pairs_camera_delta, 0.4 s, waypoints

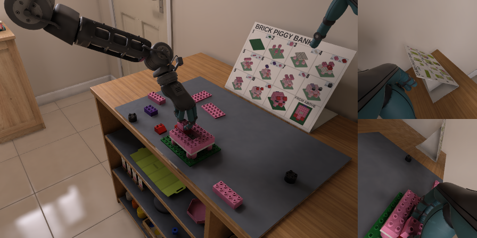R 18 11 901, 2 82 57, 63 43 -65, 26, tips 16 25 124, 23 66 125, 6 65 126, -10 43 56. L 316 -131 538, 1 82 58, -60 -45 66, 96, tips 15 12 123, 21 -106 124, 4 -106 125, -13 -107 122. Base. Camera 614, -1 -82 -58

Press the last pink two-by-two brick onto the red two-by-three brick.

R: position x=+0 y=+8 z=+5 grip=-15 thumb thumb_x=+3 thumb_y=+28 thumb_z=-10 index index_x=-2 index_y=-15 index_z=-5 middle middle_x=-1 middle_y=-14 middle_z=-6 ring ring_x=+0 ring_y=+0 ring_z=+0 | L: position x=+0 y=+0 z=+0 | base forward=+0 left=+0 turn_left=+0.0
